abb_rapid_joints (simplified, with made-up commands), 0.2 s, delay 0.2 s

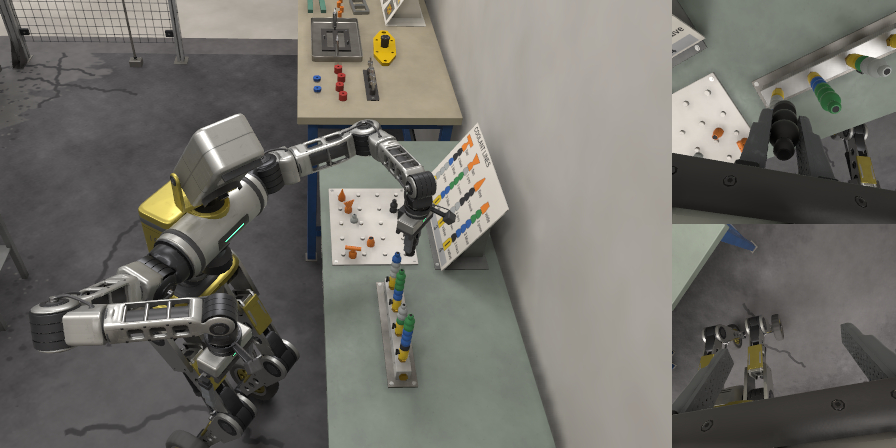R joints -10 121 30 115 -55 92 -143, 335 -315 1094, 0 0 -100, 0 -100 0, 110. L joints 105 55 -92 93 -81 100 33, 463 293 1018, 0 1 -100, -10 -99 -1, 24. Torso joints 372. Base. Camera 829 -810 2193, -34 63 -70, 86 50 3
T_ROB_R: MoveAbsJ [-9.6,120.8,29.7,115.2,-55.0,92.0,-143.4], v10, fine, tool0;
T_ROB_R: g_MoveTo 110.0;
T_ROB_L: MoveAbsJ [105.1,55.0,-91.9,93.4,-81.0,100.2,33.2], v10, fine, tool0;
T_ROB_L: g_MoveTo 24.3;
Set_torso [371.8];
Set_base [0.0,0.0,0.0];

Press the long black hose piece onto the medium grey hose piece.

T_ROB_L: MoveAbsJ [105.1,38.2,-90.1,82.8,-79.5,100.7,41.5], v400, fine, tool0;
T_ROB_L: g_MoveTo 0.0;
Set_base [-0.2,0.0,0.0];
